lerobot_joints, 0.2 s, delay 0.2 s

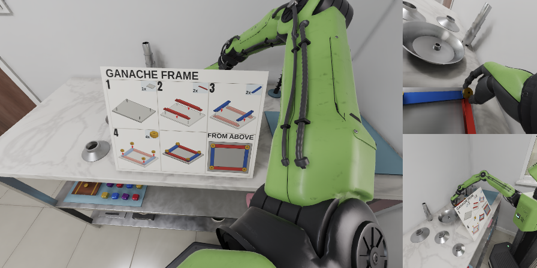R joints -48 133 70 28 125, 595 -476 41, 0 0 -100, 98 18 0, 2, tips 1 35 124, 29 59 125, 7 45 69, -10 42 62. Torso joints 555. Base. Head -38 48. Camera 112 -49 448, 53 -41 -74, -62 -79 0
{"j1.pos": -47.7, "j2.pos": 132.8, "j3.pos": 70.4, "j4.pos": 28.3, "j5.pos": 124.6, "grip.pos": 2, "thumb_x.pos": 1.2, "thumb_y.pos": 35.2, "thumb_z.pos": 124.2, "index_x.pos": 29.2, "index_y.pos": 59.3, "index_z.pos": 125.1, "middle_x.pos": 6.9, "middle_y.pos": 44.9, "middle_z.pos": 69.3, "ring_x.pos": -10.3, "ring_y.pos": 42.3, "ring_z.pos": 61.8, "t1.pos": 554.8, "forward.pos": 0.0, "left.pos": 0.0, "turn_left.pos": 0.0, "pan.pos": -38.0, "tilt.pos": 48.1}

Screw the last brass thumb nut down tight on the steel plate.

{"j1.pos": -47.7, "j2.pos": 132.7, "j3.pos": 70.4, "j4.pos": 28.3, "j5.pos": 124.5, "grip.pos": 0, "thumb_x.pos": 15.2, "thumb_y.pos": 41.2, "thumb_z.pos": 121.6, "index_x.pos": 20.0, "index_y.pos": 51.5, "index_z.pos": 121.3, "middle_x.pos": 6.9, "middle_y.pos": 44.9, "middle_z.pos": 68.5, "ring_x.pos": -10.3, "ring_y.pos": 42.3, "ring_z.pos": 61.9, "t1.pos": 554.8, "forward.pos": 0.0, "left.pos": 0.0, "turn_left.pos": 0.0, "pan.pos": -37.9, "tilt.pos": 48.1}
